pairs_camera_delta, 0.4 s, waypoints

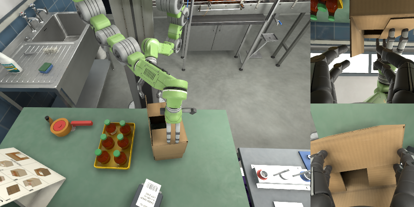R 78 99 730, 5 57 82, -3 82 -57, 126, tips 18 -78 144, 18 78 144, -18 78 144, -18 -78 144. L -23 -42 750, 0 98 -19, 100 -1 -5, 57, tips 18 35 146, 18 -38 147, -18 -35 147, -18 36 147. Base. Camera 897, -5 -58 -82

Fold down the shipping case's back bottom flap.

R: position x=+0 y=+3 z=+5 rotation rx=+0.0 ry=-0.2 rz=+0.1 thumb thumb_x=+0 thumb_y=+3 thumb_z=+1 index index_x=+0 index_y=-4 index_z=+2 middle middle_x=+0 middle_y=+0 middle_z=+0 ring ring_x=+0 ring_y=+4 ring_z=+2 | L: position x=-1 y=+2 z=-1 rotation rx=+0.6 ry=-0.1 rz=+0.0 grip=-1 thumb thumb_x=+0 thumb_y=+0 thumb_z=+0 index index_x=+0 index_y=+1 index_z=+0 middle middle_x=+0 middle_y=-1 middle_z=+0 ring ring_x=+0 ring_y=+1 ring_z=+0 | base forward=+0 left=+0 turn_left=+0.0
